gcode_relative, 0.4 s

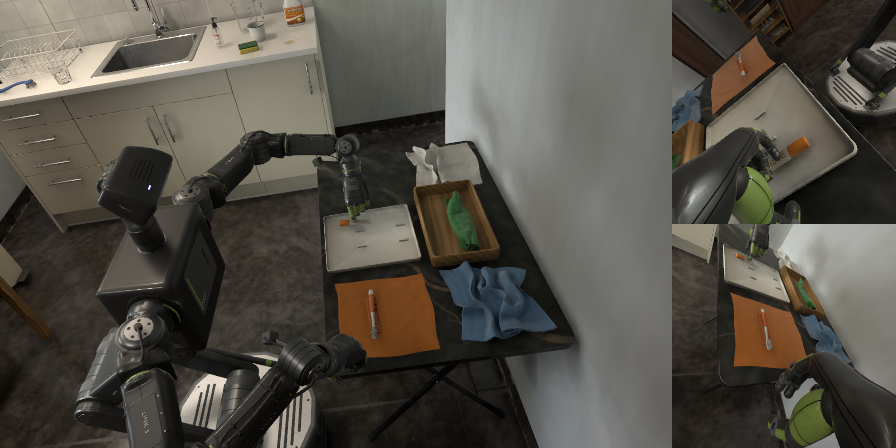R 429 -226 119, 0 0 -100, 58 81 0, 28, tips 15 25 125, 24 68 126, 6 68 125, -10 40 66, -21 39 59. L 456 404 25, -2 17 -98, -9 98 18, 36, tips 15 -12 112, 15 -81 113, 7 -44 74, -10 -40 66, -21 -39 59. Base. Camera 546 -771 1029, -10 74 -66, 99 0 -15

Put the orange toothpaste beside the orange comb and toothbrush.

T1 G91 G1 X0.0 Y0.0 Z0.0 A0.0 B0.0 C0.0 S28.3
T2 G91 G1 X-1.4 Y-3.1 Z2.9 A0.0 B0.0 C0.0 S37.2
